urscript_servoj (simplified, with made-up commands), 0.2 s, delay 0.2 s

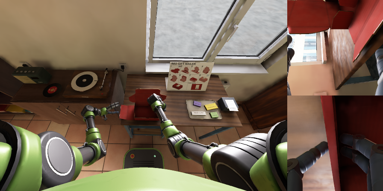R joints -20 9 75 -38 -98 -71, 491 -144 39, 0 0 -100, 1 100 0, 16, tips 0 -18 145, 12 16 146, -12 15 146. L joints 31 6 70 38 -84 -106, 498 235 90, 36 -91 -21, -8 19 -98, 126, tips 0 75 146, 12 -74 147, -12 -73 146. Torso joints 714. Base. Head 0 58. Camera 102 1 946, 53 0 -85, 0 -100 0
right: servoj([-0.3464, 0.1607, 1.3170, -0.6587, -1.7186, -1.2325])
right: rq_move(222)
right: set_thumb([0.000, -0.018, 0.145])
right: set_index([0.012, 0.016, 0.146])
right: set_middle([-0.012, 0.015, 0.146])
left: servoj([0.5377, 0.0982, 1.2247, 0.6602, -1.4701, -1.8480])
left: rq_move(0)
left: set_thumb([0.000, 0.075, 0.146])
left: set_index([0.012, -0.074, 0.147])
left: set_middle([-0.012, -0.073, 0.146])
set_torso([0.714])
set_base([0.000, 0.000, 0.0000])
set_head([-0.0001, 1.0108])

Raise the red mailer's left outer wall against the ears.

right: rq_move(63)
right: set_thumb([0.000, -0.061, 0.145])
right: set_index([0.012, 0.059, 0.146])
right: set_middle([-0.012, 0.060, 0.146])
left: set_thumb([0.000, 0.075, 0.145])
left: set_index([0.012, -0.074, 0.146])
left: set_middle([-0.012, -0.074, 0.146])
set_base([0.000, 0.000, -0.0001])
